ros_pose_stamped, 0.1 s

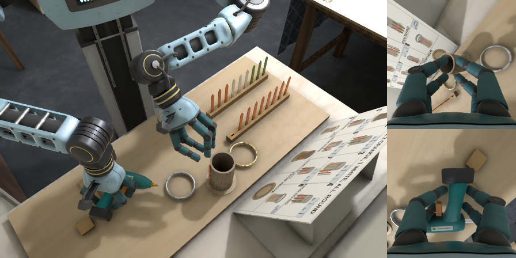R 535 -173 75, 7 -8 -99, -64 -77 2, 29, tips 19 -14 131, 19 31 131, -19 28 131, -19 -34 131. L 560 59 159, 65 25 -71, -37 -71 -59, 13, tips 19 15 131, 19 -14 131, -19 -14 131, -19 14 131. Base. Camera 893 -107 777, -52 23 -82, 43 90 -3
right_pose: {position: {x: 0.5348, y: -0.1730, z: 0.0753}, orientation: {x: 0.939, y: -0.340, z: 0.044, w: 0.026}}
right_gripper: {position: 0.0293}
right_thumb: {thumb_x: 0.0189, thumb_y: -0.0145, thumb_z: 0.1306}
right_index: {index_x: 0.0186, index_y: 0.0311, index_z: 0.1311}
right_middle: {middle_x: -0.0186, middle_y: 0.0280, middle_z: 0.1314}
right_ring: {ring_x: -0.0186, ring_y: -0.0344, ring_z: 0.1309}
left_pose: {position: {x: 0.5602, y: 0.0590, z: 0.1586}, orientation: {x: -0.879, y: 0.292, z: -0.293, w: 0.239}}
left_gripper: {position: 0.0126}
left_thumb: {thumb_x: 0.0186, thumb_y: 0.0149, thumb_z: 0.1307}
left_index: {index_x: 0.0186, index_y: -0.0139, index_z: 0.1306}
left_middle: {middle_x: -0.0186, middle_y: -0.0136, middle_z: 0.1307}
left_ring: {ring_x: -0.0186, ring_y: 0.0137, ring_z: 0.1307}
base: {forward: 0.0000, left: 0.0000, turn_left: 0.000}

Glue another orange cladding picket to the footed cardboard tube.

right_pose: {position: {x: 0.5348, y: -0.1726, z: 0.0763}, orientation: {x: 0.939, y: -0.340, z: 0.044, w: 0.026}}
right_gripper: {position: 0.0138}
right_thumb: {thumb_x: 0.0185, thumb_y: -0.0093, thumb_z: 0.1286}
right_index: {index_x: 0.0176, index_y: 0.0249, index_z: 0.1301}
right_middle: {middle_x: -0.0196, middle_y: 0.0199, middle_z: 0.1295}
right_ring: {ring_x: -0.0196, ring_y: -0.0283, ring_z: 0.1304}
left_pose: {position: {x: 0.5289, y: 0.0778, z: 0.1587}, orientation: {x: -0.875, y: 0.358, z: -0.283, w: 0.162}}
left_gripper: {position: 0.0139}
left_thumb: {thumb_x: 0.0186, thumb_y: 0.0154, thumb_z: 0.1310}
left_index: {index_x: 0.0186, index_y: -0.0152, index_z: 0.1312}
left_middle: {middle_x: -0.0186, middle_y: -0.0150, middle_z: 0.1313}
left_ring: {ring_x: -0.0186, ring_y: 0.0150, ring_z: 0.1313}
base: {forward: -0.0001, left: 0.0001, turn_left: 0.000}
